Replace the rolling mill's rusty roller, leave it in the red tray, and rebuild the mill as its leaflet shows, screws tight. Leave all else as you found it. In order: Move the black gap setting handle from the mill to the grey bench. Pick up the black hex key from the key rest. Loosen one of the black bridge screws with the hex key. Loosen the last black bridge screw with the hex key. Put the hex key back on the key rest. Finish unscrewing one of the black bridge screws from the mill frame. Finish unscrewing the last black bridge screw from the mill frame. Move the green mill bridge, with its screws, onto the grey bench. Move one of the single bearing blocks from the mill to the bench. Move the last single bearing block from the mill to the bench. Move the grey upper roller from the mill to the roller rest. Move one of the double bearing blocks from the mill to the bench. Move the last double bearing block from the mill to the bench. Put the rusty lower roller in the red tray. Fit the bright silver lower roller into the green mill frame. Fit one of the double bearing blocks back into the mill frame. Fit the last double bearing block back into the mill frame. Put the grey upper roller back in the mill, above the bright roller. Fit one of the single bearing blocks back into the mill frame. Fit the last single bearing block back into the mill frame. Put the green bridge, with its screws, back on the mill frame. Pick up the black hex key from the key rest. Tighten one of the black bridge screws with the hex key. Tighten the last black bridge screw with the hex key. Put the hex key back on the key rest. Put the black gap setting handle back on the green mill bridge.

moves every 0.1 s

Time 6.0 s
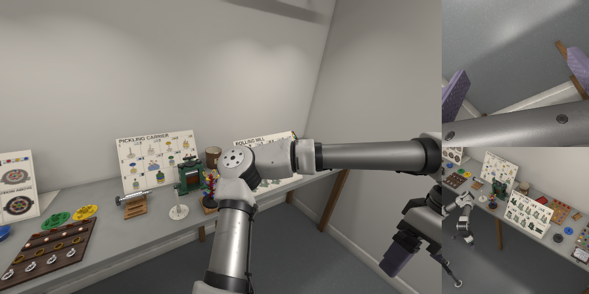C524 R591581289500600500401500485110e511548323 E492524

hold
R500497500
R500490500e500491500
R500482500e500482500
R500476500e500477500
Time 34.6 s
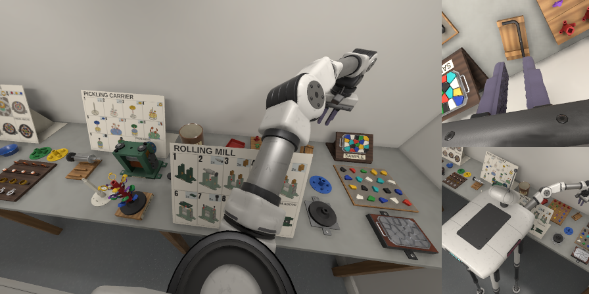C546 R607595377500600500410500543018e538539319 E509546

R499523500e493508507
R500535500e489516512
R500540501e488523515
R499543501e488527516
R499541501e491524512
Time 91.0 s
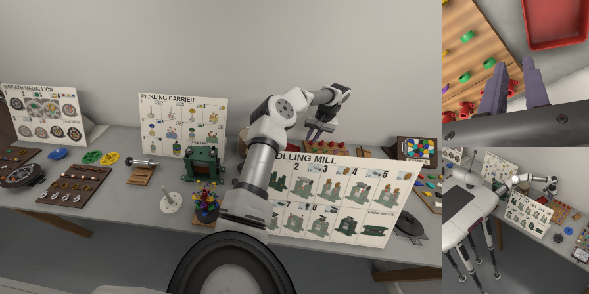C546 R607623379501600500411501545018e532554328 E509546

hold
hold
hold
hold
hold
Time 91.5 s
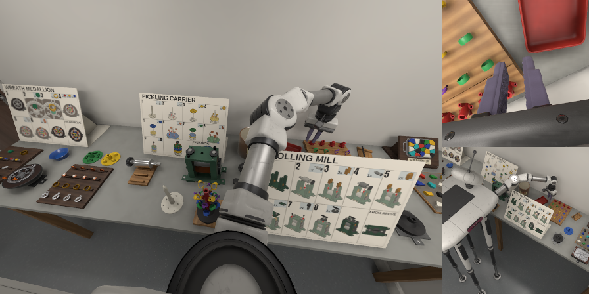C546 R607623379500600500411501545018e533554328 E509546

R493498498500495500503
R486496496500490500500
R478493495500486500500
R474492494500483500500e470484503
R472492494500481500500e466491505
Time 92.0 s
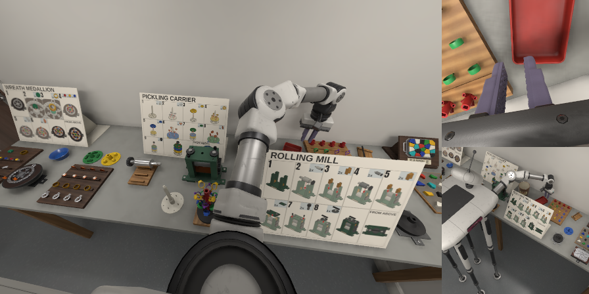C546 R599620377501600500404501527021e523548329 E509546

R472492494500481500500e466498507
R472492494499481500500e465501506
R472492493499481500500e466503505
R472493493500481500500e467503503
R472493493500481501500e468502501
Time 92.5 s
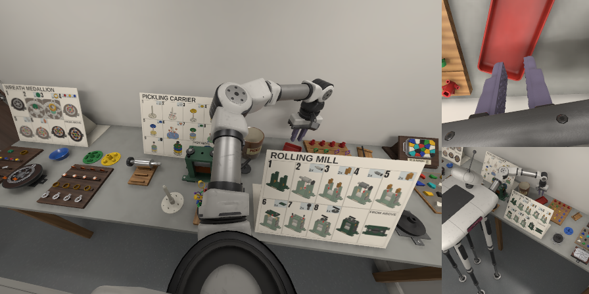C546 R584616373501600500400501492021e504548331 E509546

R472492494500481501500e470502500
R473492494499481500500e471498497
R472493493499481500500e471500497
R472492493500481500500e471500496
R472492493500481500500e472500495
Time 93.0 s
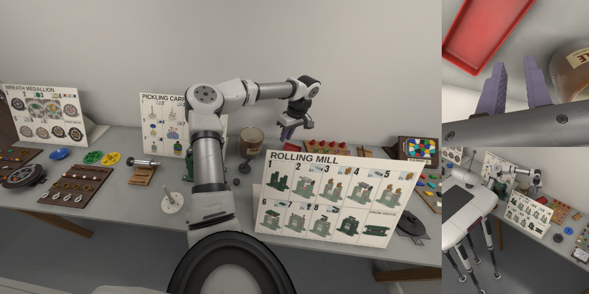C546 R569612369501600500409501458021e488548330 E509546

R472492493499481500500e472503495
R472492494499481500500e473502494
R472493494500481501500e475498492
R472493493500481501500e474502492
R473493493500481500500e474504492
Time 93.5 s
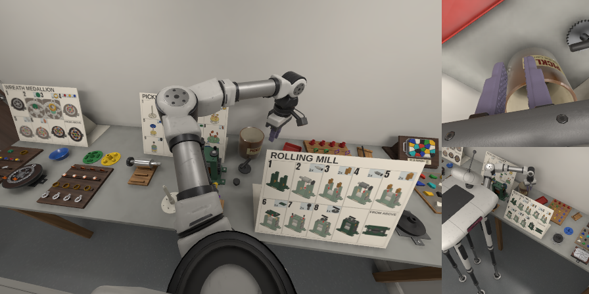C546 R554608366500600501430501429021e473549326 E509546

R472493493499481500500
R472492493499482500500
R473492493500482500500e477495486
R473493494500481500500e476505489
R472494494500481500500e477506489
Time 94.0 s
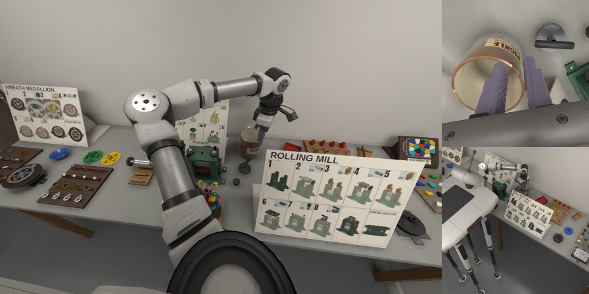C546 R540604362501600500458501409021e460548319 E509546

R471495493499481500500
R472495492499481500500
R472495493500481501500
R472496494500481501500
R472497493500481500500
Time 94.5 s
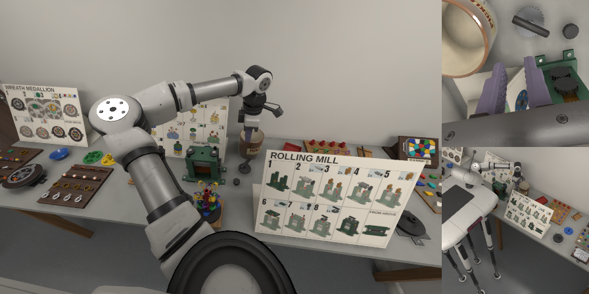C546 R525602358500600500492500400021e448546310 E509546

R472498493500481500500e478508484
R471498493500481500500e478513485
R471500493499481500500
R471500493499481500500
R472500493500481500500
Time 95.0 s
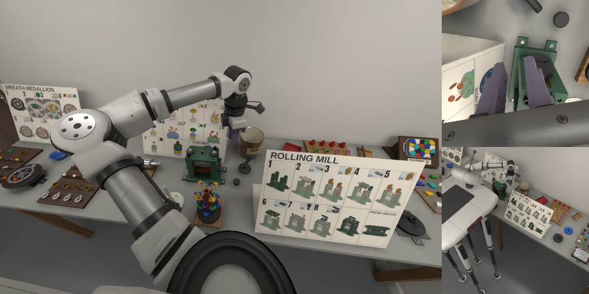C546 R510601355500600500527500404021e437548300 E509546

R472499493500481500500
R472500493500482500500
R473500493499483500500
R477500495499485500500
R483500496500488501500
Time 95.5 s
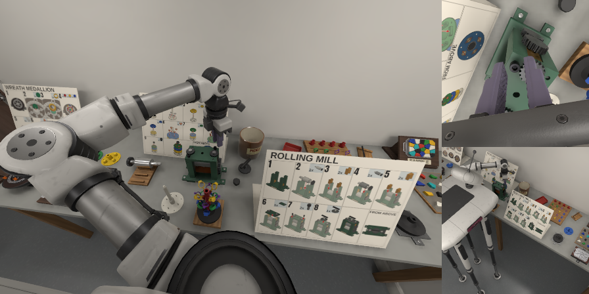C546 R496601351501600500556499417021e430547289 E509546

R491500498
R497500499500498500500
hold
hold
R502506500500501500500
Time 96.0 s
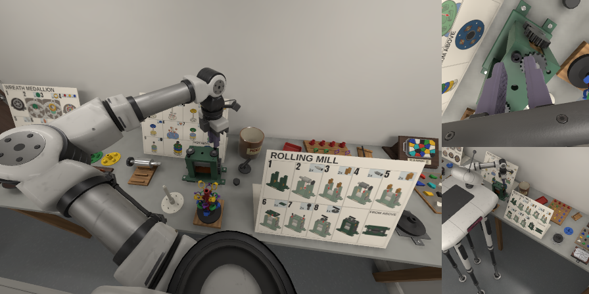C546 R493601350500600500561500421021e429546287 E509546

R503512500
R502514501
R501511501
R501506500
hold
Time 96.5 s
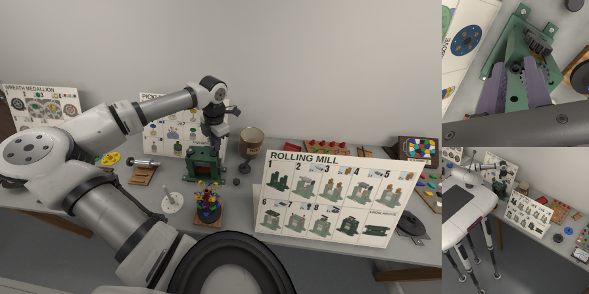C546 R494606350500600500560500420021e428549288 E509546

hold
R500500500500500500479
hold
hold
hold
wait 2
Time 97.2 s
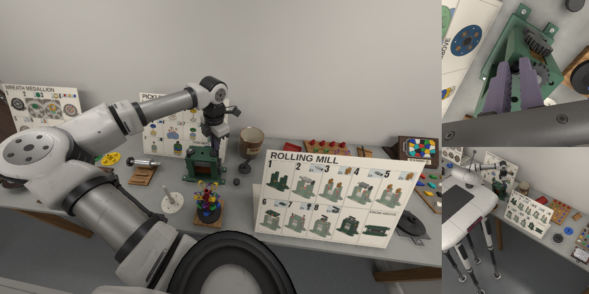C546 R494606351500600500560500420011e428549288 E509546

R500500500500497500500
R500500500500482500500
R500500500500466500500e500502501
R500500500500458500500e499504501
R500500500500457500500e500500500
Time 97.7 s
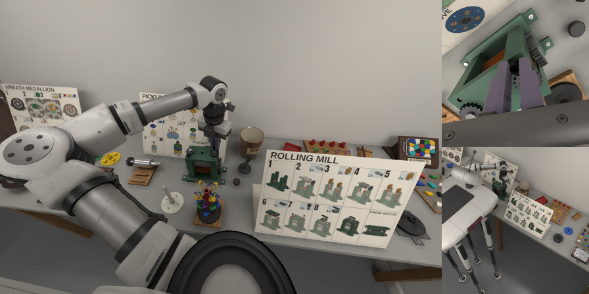C546 R494606351500600500591500458010e429549288 E509546

R500500500500457500500e499504501
R500500499500456500500
R500500499500456500500e502494499
R500500500500456500500e499503501
R501500500500457499500
